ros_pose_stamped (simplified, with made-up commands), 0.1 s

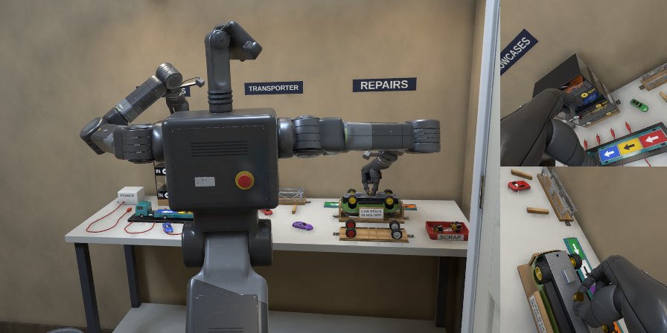R 452 -483 103, -1 0 -100, 89 46 -1, 5, tips 15 32 124, 16 60 125, 7 44 66, -10 41 59, -21 40 53. L 475 194 365, 0 0 -100, -100 0 0, 96, tips 15 12 123, 21 -106 124, 4 -106 125, -13 -107 122, -28 -104 102. Base. Camera -1241 -144 669, 96 6 -26, 5 -100 -5
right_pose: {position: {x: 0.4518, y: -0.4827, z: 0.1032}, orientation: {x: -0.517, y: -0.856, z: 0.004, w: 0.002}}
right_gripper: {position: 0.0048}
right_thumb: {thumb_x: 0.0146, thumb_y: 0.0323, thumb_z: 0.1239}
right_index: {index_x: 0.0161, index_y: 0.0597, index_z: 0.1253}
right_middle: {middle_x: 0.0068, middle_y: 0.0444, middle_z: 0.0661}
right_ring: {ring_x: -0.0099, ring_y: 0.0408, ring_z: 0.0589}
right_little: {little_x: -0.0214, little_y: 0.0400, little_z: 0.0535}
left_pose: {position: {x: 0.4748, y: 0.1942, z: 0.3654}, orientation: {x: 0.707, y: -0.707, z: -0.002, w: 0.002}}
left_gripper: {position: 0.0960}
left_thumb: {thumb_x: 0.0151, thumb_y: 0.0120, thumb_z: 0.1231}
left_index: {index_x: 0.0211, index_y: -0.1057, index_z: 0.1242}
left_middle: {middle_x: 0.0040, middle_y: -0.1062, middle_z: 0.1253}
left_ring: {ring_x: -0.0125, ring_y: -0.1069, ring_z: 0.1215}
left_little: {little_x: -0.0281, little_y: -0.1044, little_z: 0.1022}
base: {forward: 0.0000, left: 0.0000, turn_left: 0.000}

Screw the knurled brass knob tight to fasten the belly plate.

right_pose: {position: {x: 0.4514, y: -0.4819, z: 0.1029}, orientation: {x: -0.642, y: -0.767, z: 0.003, w: 0.003}}
right_gripper: {position: 0.0000}
right_thumb: {thumb_x: 0.0166, thumb_y: 0.0413, thumb_z: 0.1219}
right_index: {index_x: 0.0171, index_y: 0.0517, index_z: 0.1233}
right_middle: {middle_x: 0.0068, middle_y: 0.0443, middle_z: 0.0631}
right_ring: {ring_x: -0.0099, ring_y: 0.0415, ring_z: 0.0575}
right_little: {little_x: -0.0214, little_y: 0.0410, little_z: 0.0515}
left_pose: {position: {x: 0.4749, y: 0.1940, z: 0.3654}, orientation: {x: 0.707, y: -0.707, z: -0.002, w: 0.001}}
base: {forward: -0.0002, left: 0.0001, turn_left: 0.000}
